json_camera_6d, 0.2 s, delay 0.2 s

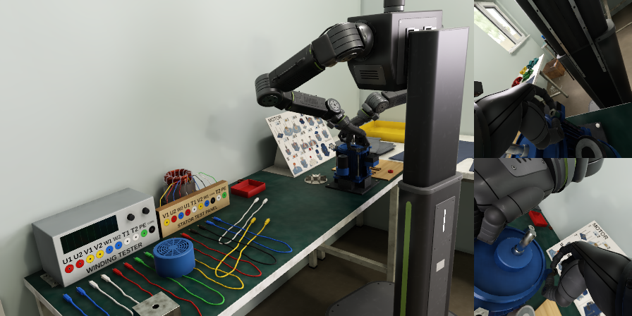R 473 -65 1644, -2 95 32, -98 -9 20, 7, tips 15 26 90, 18 53 93, 5 37 53, -8 35 47, -18 35 42. L 478 -26 1516, 17 95 26, -94 7 34, 7, tips 15 -25 90, 18 -52 93, 6 -38 53, -9 -35 47, -18 -35 43. Base. Camera 627, -8 -95 -29
{"right": {"position": [0.473, -0.065, 1.644], "rotation": [-0.220, 0.305, -0.927, -0.975, -0.088, 0.202], "gripper": 0.007, "thumb": [0.015, 0.026, 0.090], "index": [0.018, 0.053, 0.093], "middle": [0.005, 0.037, 0.053], "ring": [-0.008, 0.035, 0.047], "little": [-0.018, 0.035, 0.042]}, "left": {"position": [0.478, -0.026, 1.516], "rotation": [-0.309, 0.301, -0.902, -0.936, 0.070, 0.344], "gripper": 0.007, "thumb": [0.015, -0.025, 0.090], "index": [0.018, -0.052, 0.093], "middle": [0.006, -0.038, 0.053], "ring": [-0.009, -0.035, 0.047], "little": [-0.018, -0.035, 0.043]}, "base": [0.000, 0.000, 0.000]}

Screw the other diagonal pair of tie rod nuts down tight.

{"right": {"position": [0.471, -0.065, 1.642], "rotation": [0.514, 0.212, -0.832, -0.858, 0.114, -0.501], "gripper": 0.009, "thumb": [0.015, 0.024, 0.090], "index": [0.016, 0.055, 0.092], "middle": [0.005, 0.037, 0.058], "ring": [-0.008, 0.034, 0.051], "little": [-0.018, 0.033, 0.045]}, "left": {"position": [0.476, -0.026, 1.516], "rotation": [0.429, 0.235, -0.872, -0.888, 0.289, -0.359], "gripper": 0.010, "thumb": [0.015, -0.023, 0.090], "index": [0.016, -0.055, 0.092], "middle": [0.006, -0.037, 0.058], "ring": [-0.009, -0.034, 0.050], "little": [-0.018, -0.035, 0.046]}, "base": [0.000, 0.000, 0.000]}
